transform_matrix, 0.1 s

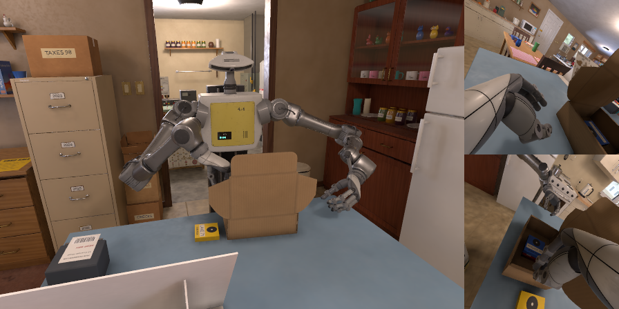R 553 -123 137, 0 -1 -100, 23 97 -1, 1, tips 17 40 134, 25 55 136, 6 59 135, -11 63 131. L 603 258 82, -4 -90 -43, -100 5 0, 35, tips 14 -25 134, 25 -77 135, 6 -76 135, -11 -77 131. Base. Camera 1403 -227 542, -94 16 -31, 18 98 -2
right matrix: -0.974 0.228 -0.004 0.553 0.228 0.974 -0.012 -0.123 0.001 -0.012 -1.000 0.137; gripper: 0.001; thumb: 0.017 0.040 0.134; index: 0.025 0.055 0.136; middle: 0.006 0.059 0.135; ring: -0.011 0.063 0.131
left matrix: -0.019 -0.999 -0.044 0.603 -0.427 0.048 -0.903 0.258 0.904 0.002 -0.427 0.082; gripper: 0.035; thumb: 0.014 -0.025 0.134; index: 0.025 -0.077 0.135; middle: 0.006 -0.076 0.135; ring: -0.011 -0.077 0.131
base: 0.000 0.000 0.000

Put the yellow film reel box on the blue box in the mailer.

right matrix: -0.965 0.262 -0.005 0.553 0.262 0.965 -0.012 -0.127 0.002 -0.013 -1.000 0.136; gripper: 0.008; thumb: 0.016 0.037 0.134; index: 0.025 0.068 0.137; middle: 0.006 0.064 0.135; ring: -0.011 0.064 0.131
left matrix: -0.019 -0.999 -0.044 0.603 -0.427 0.048 -0.903 0.258 0.904 0.002 -0.428 0.082; index: 0.025 -0.076 0.136; ring: -0.011 -0.076 0.131
